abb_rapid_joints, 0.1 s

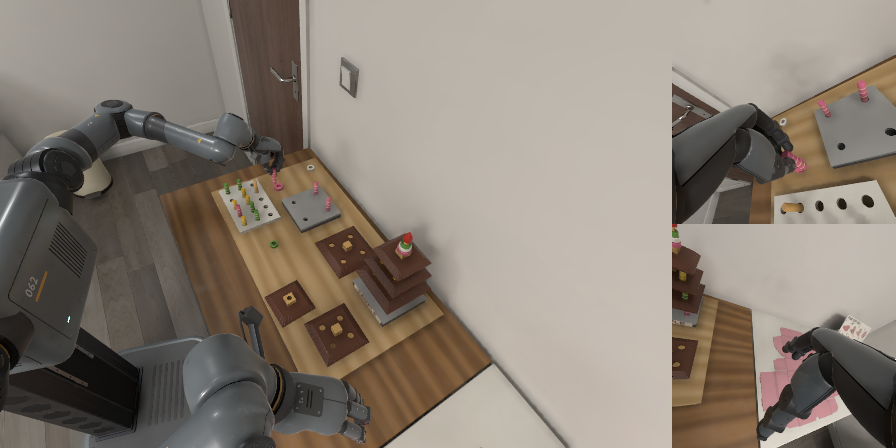R joints 62 96 -42 102 -100 76 -137, 561 -340 1094, 0 -1 -100, 96 -30 0, 96, tips 17 -13 122, 29 106 123, 6 107 125, -18 107 121. L joints 20 79 -24 120 44 -81 76, 564 392 945, 1 1 -100, -83 -56 -1, 5, tips 17 -35 123, 25 -59 124, 6 -54 124, -13 -41 61. Torso joints 604. Base. Camera 530 -440 1664, 19 61 -77, 97 -24 5
T_ROB_R: MoveAbsJ [61.9,96.2,-42.5,101.9,-100.0,76.2,-137.5], vmax, fine, tool0;
T_ROB_R: g_MoveTo 96.0;
T_ROB_R: Set_thumb [16.9,-12.7,121.9];
T_ROB_R: Set_index [29.1,106.0,123.5];
T_ROB_R: Set_middle [5.6,107.0,124.6];
T_ROB_R: Set_ring [-18.0,106.8,121.1];
T_ROB_L: MoveAbsJ [20.4,79.5,-23.7,119.7,43.7,-80.9,76.1], vmax, fine, tool0;
T_ROB_L: g_MoveTo 5.1;
T_ROB_L: Set_thumb [16.6,-34.7,123.5];
T_ROB_L: Set_index [24.6,-58.8,124.4];
T_ROB_L: Set_middle [5.6,-53.8,124.1];
T_ROB_L: Set_ring [-13.3,-41.1,60.9];
Set_torso [603.6];
Set_base [0.0,0.0,0.0];

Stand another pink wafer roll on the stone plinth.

T_ROB_R: MoveAbsJ [62.0,96.2,-42.4,102.0,-99.9,76.3,-137.5], vmax, fine, tool0;
T_ROB_L: MoveAbsJ [27.2,72.9,-30.1,115.6,39.5,-82.5,75.8], vmax, fine, tool0;
T_ROB_L: g_MoveTo 0.0;
T_ROB_L: Set_thumb [16.8,-39.7,122.5];
T_ROB_L: Set_index [24.6,-56.0,123.6];
T_ROB_L: Set_middle [5.6,-53.8,123.8];
T_ROB_L: Set_ring [-13.3,-41.1,60.6];
Set_base [0.1,0.0,0.0];
